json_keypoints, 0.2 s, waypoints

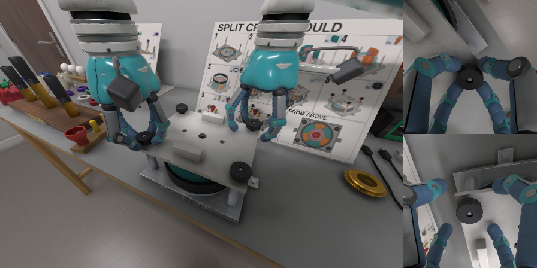R 386 -104 102, 0 -1 -100, -19 98 -1, 66, tips 0 -40 123, 40 0 123, 0 40 123, -39 0 123. L 345 101 101, 0 0 -100, -95 30 0, 27, tips 0 21 123, 21 0 123, 0 -19 122, -19 0 122. Base. Head 0 38. Camera 163 0 250, 78 0 -62, 0 -100 0
{"right": {"points": [385.2, -103.2, 222.3, 394.1, -146.3, 102.7, 377.4, -62.0, 102.0], "thumb": [0.0, -39.8, 122.9], "index": [39.6, 0.0, 123.2], "middle": [0.0, 39.6, 123.4], "ring": [-38.8, 0.0, 123.4]}, "left": {"points": [345.0, 100.9, 220.9, 322.1, 107.9, 101.0, 367.0, 93.6, 100.9], "thumb": [0.0, 21.1, 123.3], "index": [21.2, 0.0, 122.8], "middle": [0.0, -19.5, 122.2], "ring": [-19.2, 0.0, 122.1]}, "base": [0.0, 0.0, 0.000], "head": [0.002, 0.667]}

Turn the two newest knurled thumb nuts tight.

{"right": {"points": [385.1, -103.2, 227.3, 394.5, -148.1, 107.7, 376.8, -60.3, 106.8], "thumb": [0.0, -41.3, 123.0], "index": [41.7, 0.0, 123.0], "middle": [0.0, 41.3, 123.1], "ring": [-42.0, 0.0, 122.9]}, "left": {"points": [343.9, 101.4, 226.4, 322.0, 107.6, 106.5, 365.2, 93.9, 106.4], "thumb": [0.0, 21.2, 123.0], "index": [21.3, 0.0, 122.8], "middle": [0.0, -17.7, 122.0], "ring": [-17.7, 0.0, 122.0]}, "base": [-0.5, 0.0, 0.000], "head": [0.007, 0.667]}
